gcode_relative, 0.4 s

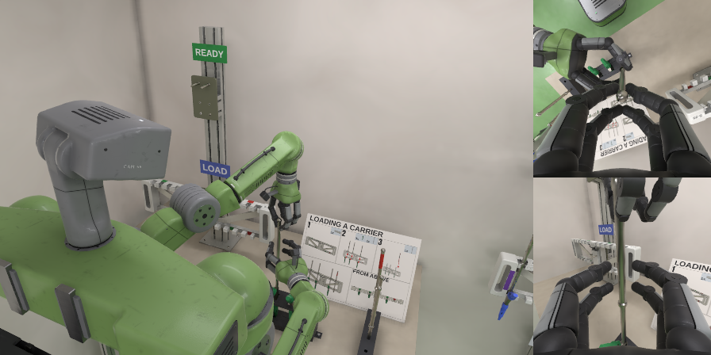R 611 -85 319, 75 66 0, 66 -75 0, 27, tips 18 -22 147, 18 21 147, -18 22 147, -18 -22 147. L 628 -93 408, 0 0 -100, 50 87 0, 5, tips 19 10 146, 18 -11 146, -18 -4 146, -18 7 146. Base. Camera -274 -407 1056, 82 34 -46, 39 -92 2

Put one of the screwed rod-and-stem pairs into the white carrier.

T1 G91 G1 X-5.0 Y1.4 Z1.8 A-0.1 B-0.3 C-7.6 S27.5
T2 G91 G1 X-1.7 Y7.7 Z0.4 A0.0 B0.0 C16.8 S0.0
